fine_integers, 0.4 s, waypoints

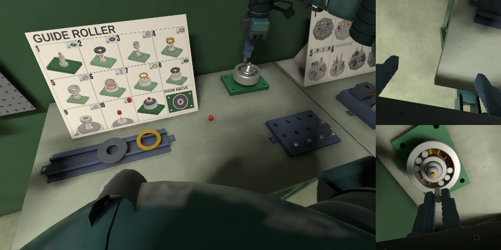R 598 -394 140, 0 0 -100, -95 32 0, 11. L 300 353 145, 0 0 -100, 0 -100 0, 110. Base. Head -17 52. Camera 102 -21 465, 59 -18 -78, -29 -96 0
59757,-39360,13988,18379,-25469,-5,1075,29960,35314,14507,31405,12,-14,11000,0,0,0,-2986,9007

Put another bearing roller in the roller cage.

61041,-39094,10967,18399,-25470,3,803,29945,35260,14550,31406,9,-9,11000,-15,7,1,-2983,9006
